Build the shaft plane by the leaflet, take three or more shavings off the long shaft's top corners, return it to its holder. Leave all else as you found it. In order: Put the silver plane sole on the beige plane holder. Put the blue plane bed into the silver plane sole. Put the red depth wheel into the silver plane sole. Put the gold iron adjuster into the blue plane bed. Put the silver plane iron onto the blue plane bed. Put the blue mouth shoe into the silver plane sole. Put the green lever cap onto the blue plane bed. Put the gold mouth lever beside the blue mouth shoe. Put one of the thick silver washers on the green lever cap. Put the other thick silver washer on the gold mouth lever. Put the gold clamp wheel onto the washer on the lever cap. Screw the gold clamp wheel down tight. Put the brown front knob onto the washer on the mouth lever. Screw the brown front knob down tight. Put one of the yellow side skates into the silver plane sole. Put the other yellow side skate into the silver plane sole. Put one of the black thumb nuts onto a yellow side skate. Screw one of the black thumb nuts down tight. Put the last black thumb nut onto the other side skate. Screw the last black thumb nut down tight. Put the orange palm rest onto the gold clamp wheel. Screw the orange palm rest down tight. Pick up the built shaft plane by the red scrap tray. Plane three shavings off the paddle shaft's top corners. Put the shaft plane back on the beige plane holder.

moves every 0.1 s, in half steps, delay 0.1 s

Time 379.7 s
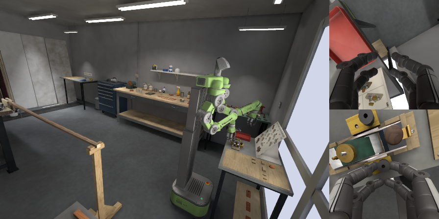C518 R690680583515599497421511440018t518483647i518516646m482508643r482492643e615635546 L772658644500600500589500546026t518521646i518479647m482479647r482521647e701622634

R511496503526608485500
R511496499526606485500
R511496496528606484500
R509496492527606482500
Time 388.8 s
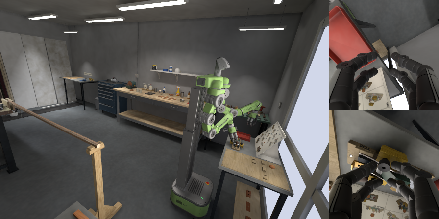C518 R696678579537592485510512599026t519479647i518521647m482514644r482487644e614645545 L772658644500600500589500546026t518521646i518479647m482479647r482521647e701622634

Rm500505502r500494502
R497500502497482502500m500503501
R497500506488450507500
R496500509481422511500
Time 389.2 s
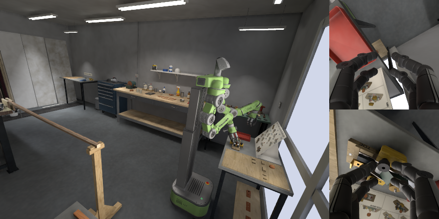C518 R696678580537592487499514599027t519479647i518522646m482520646r482479646e613645545 L772658644499600500589500546026t518521646i518479647m482479647r482521647e701622634

R493500511477404513500r500499500
R490500510476396514500
R487502510474394515500
R488502507474394515500
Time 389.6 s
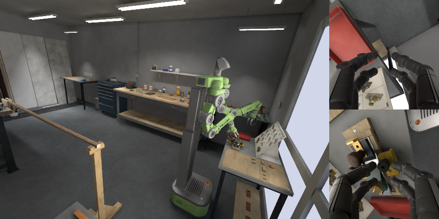C518 R695678582533594497432526569027t519479647i518522646m482521646r482479646e613643544 L772658644500600500589500546026t518521646i518479647m482479647r482521647e701622634

R486502503474394515500
R485500502473394513500
R484500500474392515500m500501500
R485502497474394515500
